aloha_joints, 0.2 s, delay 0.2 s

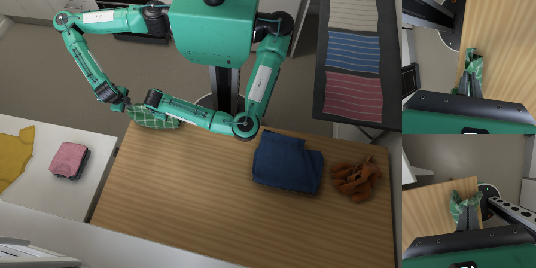R joints 88 81 -104 128 93 -90 -44, 350 -386 949, -30 1 -95, -95 -1 30, 2. L joints 74 -5 -89 95 92 -91 10, 353 -173 949, -30 1 -95, 95 0 -30, 5. Torso joints 677. Base. Camera 896 216 1984, -40 -19 -90, -24 97 -9
[1.300, -0.088, -1.553, 1.658, 1.601, -1.590, 0.178, 0.04, 1.544, 1.406, -1.816, 2.230, 1.628, -1.565, -0.763, 0.02, 0.677, 0.000, 0.000, 0.000]

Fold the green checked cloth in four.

[1.273, -0.080, -1.551, 1.499, 1.615, -1.594, 0.011, 0.06, 1.532, 1.271, -1.854, 2.048, 1.662, -1.545, -0.815, 0.00, 0.675, 0.000, 0.000, 0.000]
